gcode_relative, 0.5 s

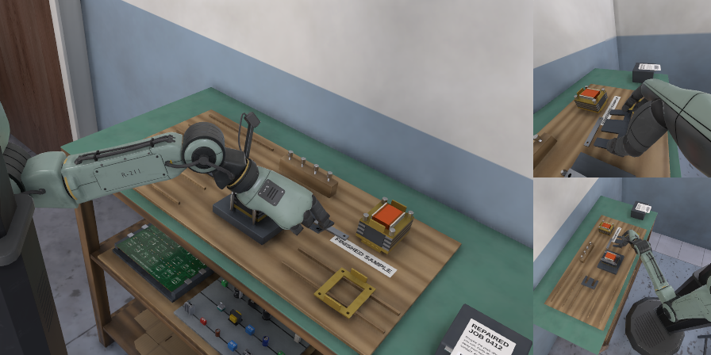R 87 -567 111, 42 -46 -78, -74 -67 0, 46, tips 20 13 149, 20 101 150, 8 54 76, -13 52 68. Base. Camera -632 -324 744, 79 -18 -59, -16 -98 9

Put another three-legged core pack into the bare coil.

G91 G1 X11.1 Y0.5 Z8.6 A-0.9 B-0.6 C26.6 S30.9
